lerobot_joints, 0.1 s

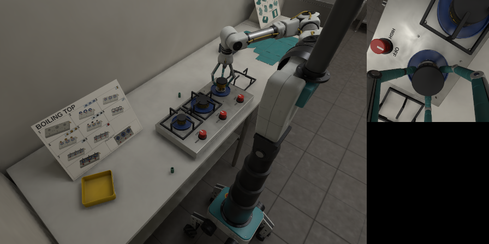R joints 69 74 -86 128 74 -81 56, 429 -338 119, 0 0 -100, 100 0 0, 58, tips 0 -35 199, 30 18 199, -30 18 199. Torso joints 497. Base. Camera -93 636 946, 43 -52 -73, -76 -65 1
{"j1.pos": 68.7, "j2.pos": 74.1, "j3.pos": -86.2, "j4.pos": 128.5, "j5.pos": 74.5, "j6.pos": -80.9, "j7.pos": 55.8, "grip.pos": 33, "thumb_x.pos": 0.0, "thumb_y.pos": -34.9, "thumb_z.pos": 198.7, "index_x.pos": 30.3, "index_y.pos": 17.9, "index_z.pos": 199.4, "middle_x.pos": -30.4, "middle_y.pos": 18.3, "middle_z.pos": 199.1, "t1.pos": 496.8, "forward.pos": 0.0, "left.pos": 0.0, "turn_left.pos": 0.0}

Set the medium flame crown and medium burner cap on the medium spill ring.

{"j1.pos": 68.5, "j2.pos": 74.1, "j3.pos": -86.2, "j4.pos": 128.4, "j5.pos": 74.3, "j6.pos": -80.8, "j7.pos": 55.8, "grip.pos": 25, "thumb_x.pos": 0.0, "thumb_y.pos": -14.9, "thumb_z.pos": 194.4, "index_x.pos": 4.0, "index_y.pos": 2.3, "index_z.pos": 191.5, "middle_x.pos": -4.2, "middle_y.pos": 3.3, "middle_z.pos": 191.1, "t1.pos": 496.9, "forward.pos": 0.1, "left.pos": -0.1, "turn_left.pos": 0.0}
